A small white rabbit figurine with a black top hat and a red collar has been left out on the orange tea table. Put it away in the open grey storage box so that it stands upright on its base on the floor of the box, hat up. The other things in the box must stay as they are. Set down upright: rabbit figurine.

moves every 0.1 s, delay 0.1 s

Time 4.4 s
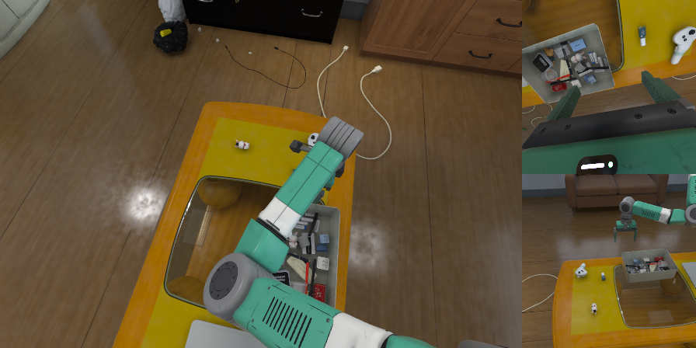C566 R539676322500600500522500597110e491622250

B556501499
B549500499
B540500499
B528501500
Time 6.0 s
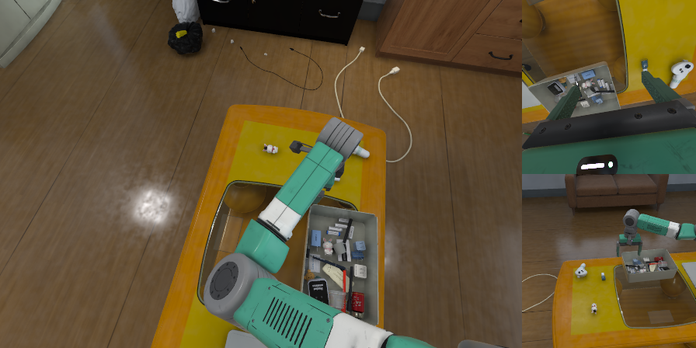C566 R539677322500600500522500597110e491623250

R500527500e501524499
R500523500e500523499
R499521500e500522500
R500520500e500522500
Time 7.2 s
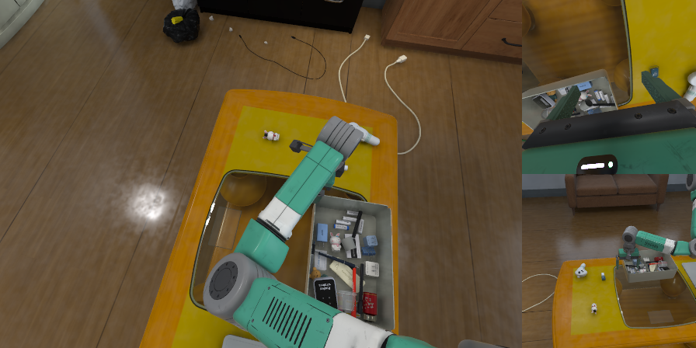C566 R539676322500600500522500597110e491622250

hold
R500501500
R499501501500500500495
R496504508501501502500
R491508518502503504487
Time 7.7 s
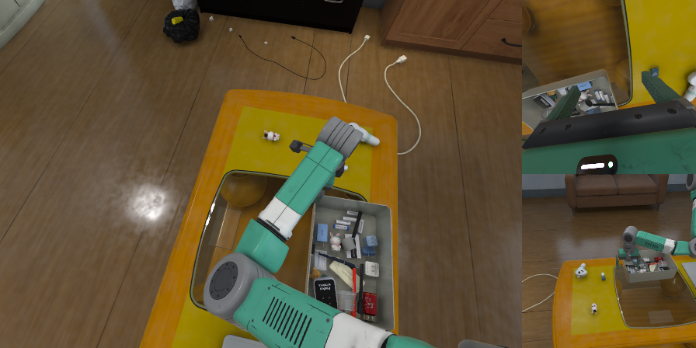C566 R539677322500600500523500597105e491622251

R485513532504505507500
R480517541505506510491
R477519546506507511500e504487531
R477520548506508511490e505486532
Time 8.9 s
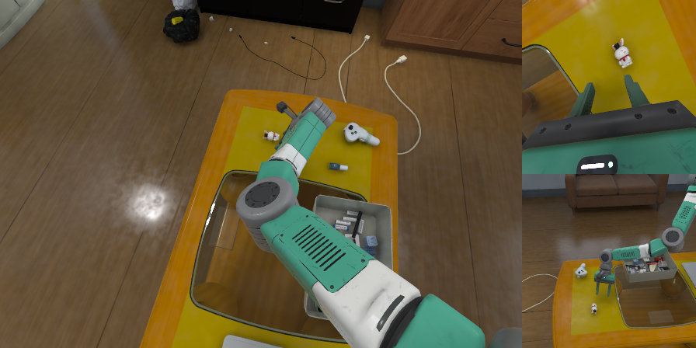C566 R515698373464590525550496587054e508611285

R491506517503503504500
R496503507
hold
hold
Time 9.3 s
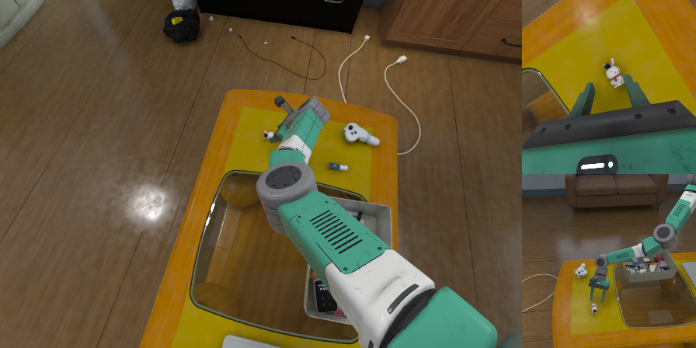C566 R512700379461587529553495585054e512611288

hold
R498506503501500500496
R496513506502501500500
R495520510503502500500
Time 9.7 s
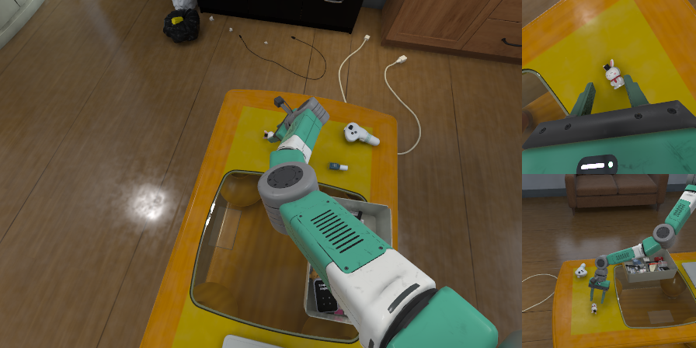C566 R511703380461587531553494584050e514611288

R494522512503502500496
R493520511
R494517508501501500496
R495513505
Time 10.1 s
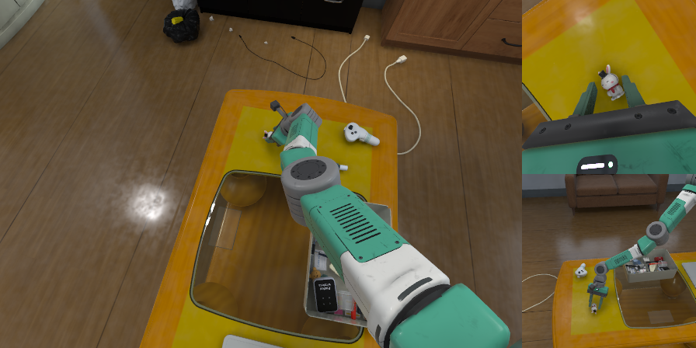C566 R508711384461586534555492583042e526612293

R497509503
hold
R500501501
hold
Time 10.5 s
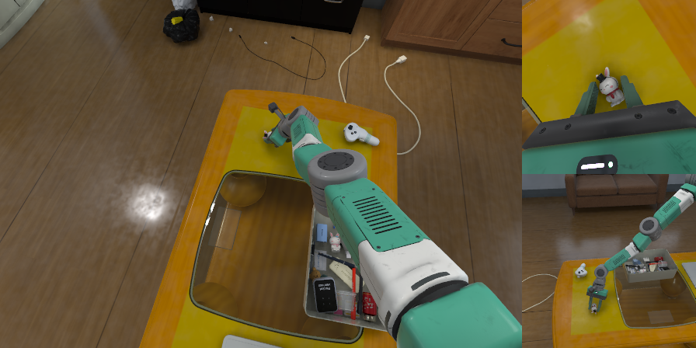C566 R507713385462586534555492583042e534612295

R499500500500500500496
hold
R500500500501500500496
hold
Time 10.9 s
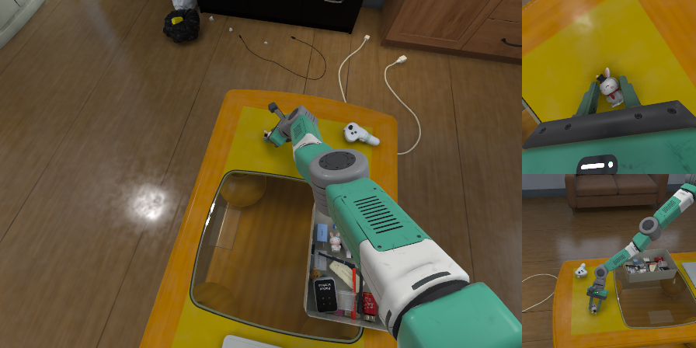C566 R507713385462586534555491583034e533612295

R499500499500500500496
hold
R502499501
R503494497500499500500
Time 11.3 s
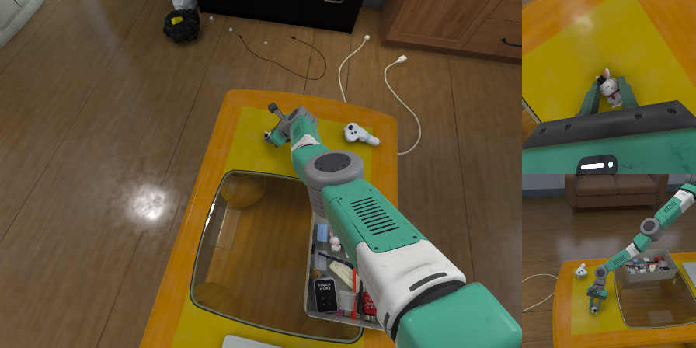C566 R507713385462586534555491583032e533612295

R505488492500497500496
R510485482500492500500
R517486474500488500500e468504484
R524489468500484500500e479506486
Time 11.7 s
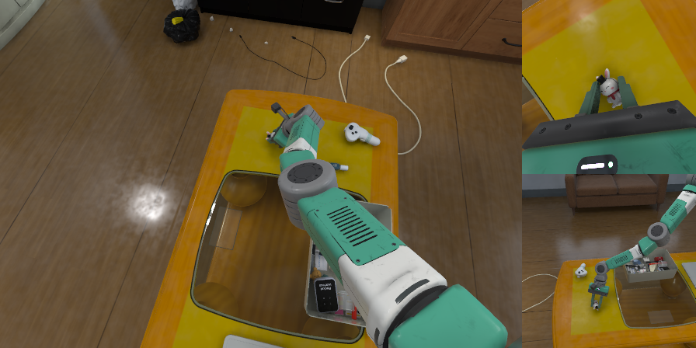C566 R511708379459586531547491588032e518613289

R526492464500481500500e489508490
R526497463499479500500
R527500462499478500500
R528503463499479500500
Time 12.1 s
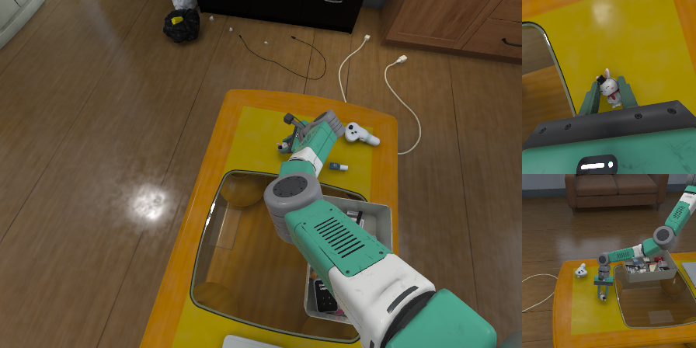C566 R522706365452586519522491597032e516617284

R527505463500479501500
R526508464500480501500
R524509467500482500500
R518511475499487500500e511508496
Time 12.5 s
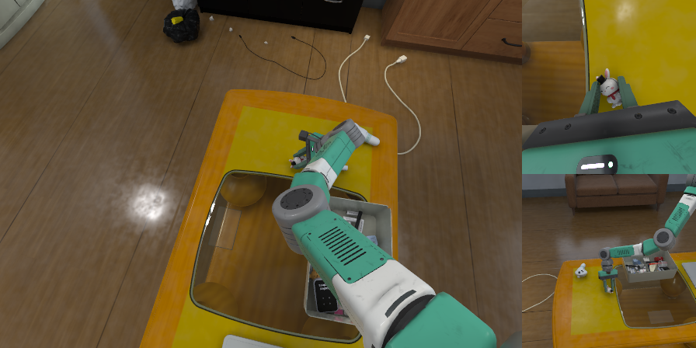C566 R532708351449586506496491600032e520623280

R512512484499492500500e509504499
R507511492
R503508496
R501505498
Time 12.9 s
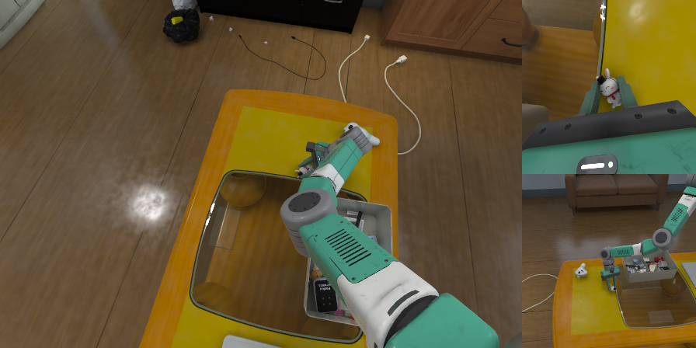C566 R535712346448586501489492599032e524624280

hold
hold
hold
hold
R500500499500500500510
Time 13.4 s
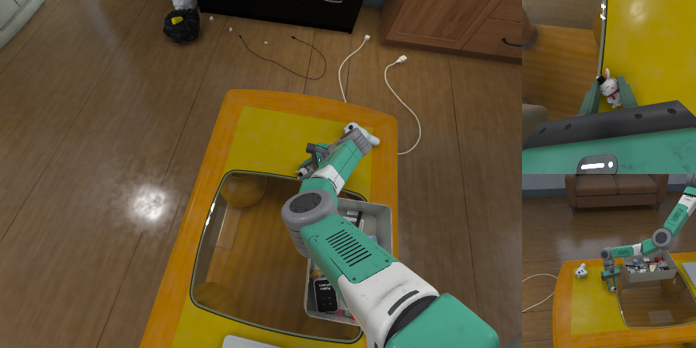C566 R535713346448586501489492599032e524624280

hold
hold
hold
R500500501501500498503
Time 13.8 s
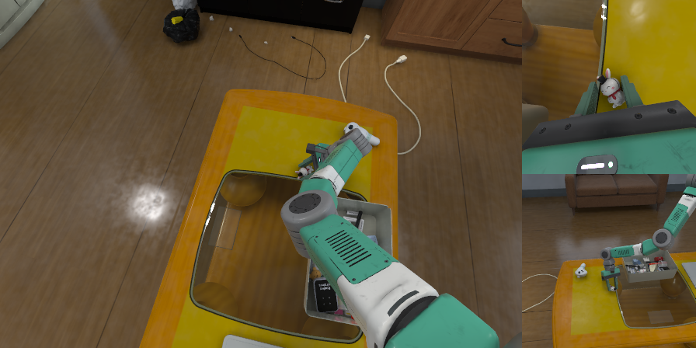C566 R535713346448586501489492599042e524624280

R501500501502499494500
R501500500503498489503
R500499500504498485500
R500499500505498482500
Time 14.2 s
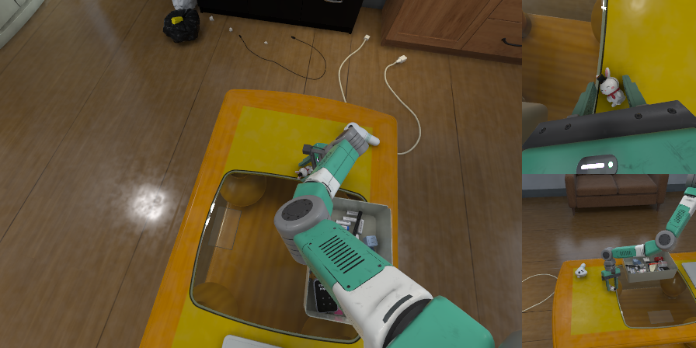C566 R536713346460591504486490598048e518626275

R501499500505497481500
R502500500505497481503e483506477
R503499501505497481500
R502499501505497482500
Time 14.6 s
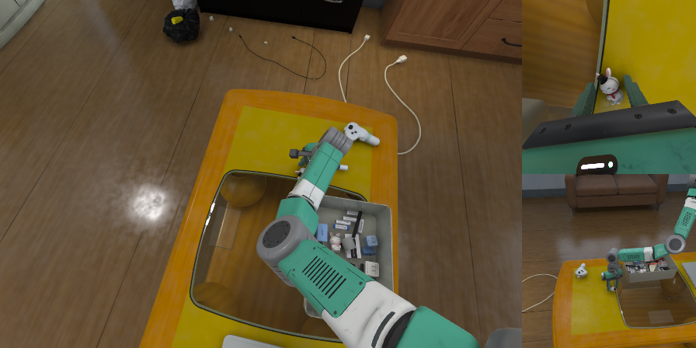C566 R536713346484598509479488597051e511629266

R502500501505497482500
R502500501505497481500
R502500501506497481500
R502499501506497481500e495506480
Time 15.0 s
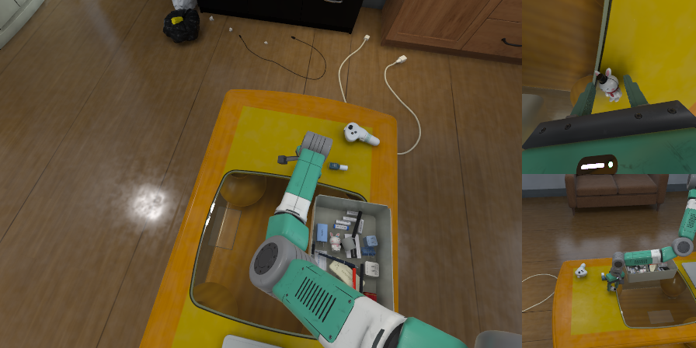C566 R537712347509598516472487595051e509632257

R502500501505497481500
R502500501505497481500
R502500501505497481500
R502499500505498482500
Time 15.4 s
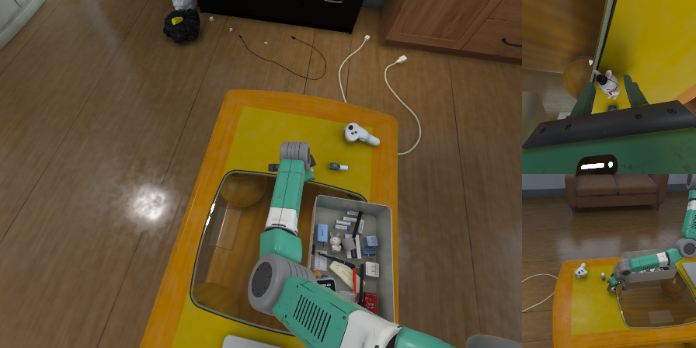C566 R538712347533592523465489593051e509634251

R501500501505497482500
R501499502506497481500
R502500500505497481500
R502500500505497481500
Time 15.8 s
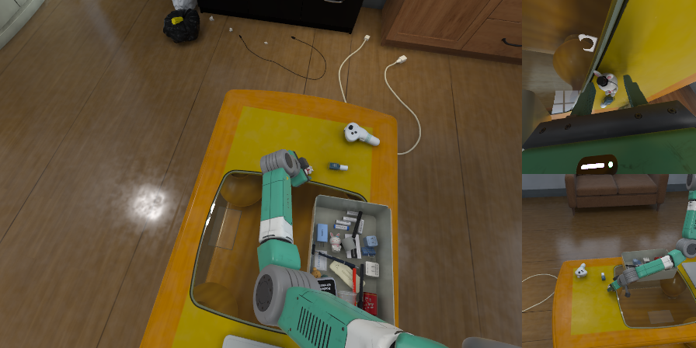C566 R539712347554579531459492591051e511636248

R502500501505497482500
R501500501506497482500
R501501501505497482500
R501501501505498483500
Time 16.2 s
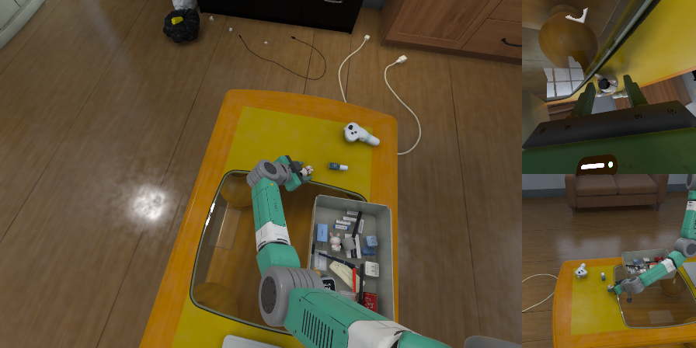C566 R539712348570561539454497588051e513637250

R501500501504498486500
R500500501503498490500
hold
hold
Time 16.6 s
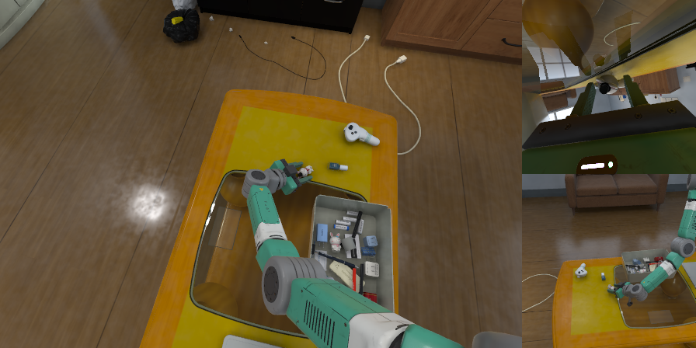C566 R539712348577548543451500587051e514636254

hold
hold
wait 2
R500500500500500500496
hold
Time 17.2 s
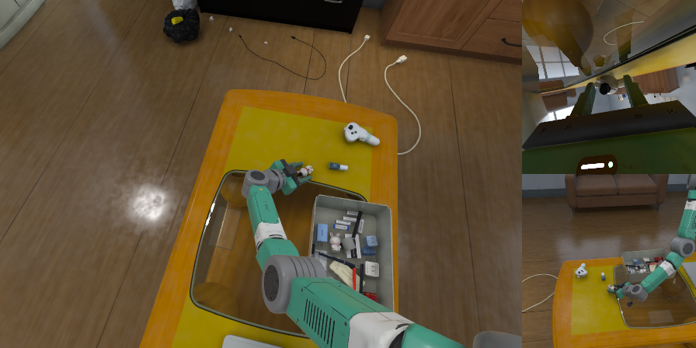C566 R539712348576548543451500587050e514636254

R500500500500500500496
hold
R500500500500500500496
hold
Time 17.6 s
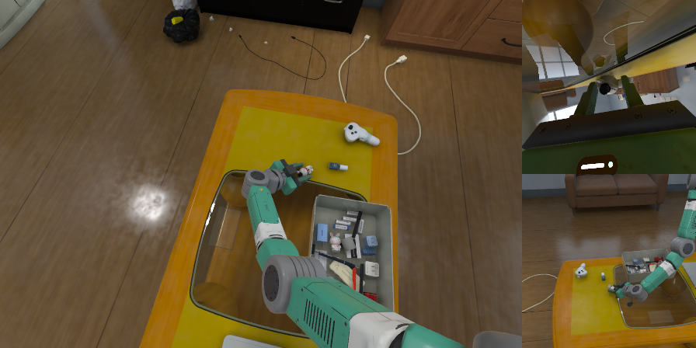C566 R539712348576548543451500587039e514636254

R500500500500500500496
hold
R500500500500500500496
hold
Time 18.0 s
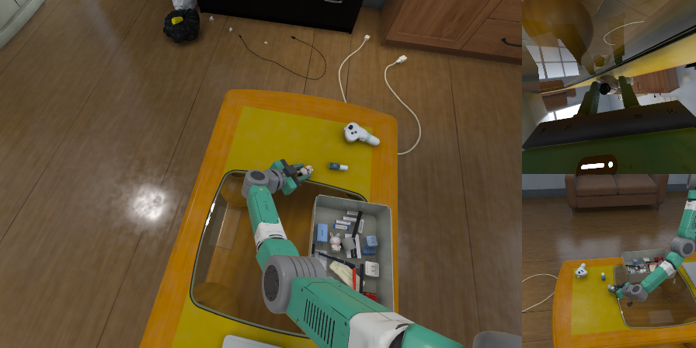C566 R539712348576548543451500587033e514636254

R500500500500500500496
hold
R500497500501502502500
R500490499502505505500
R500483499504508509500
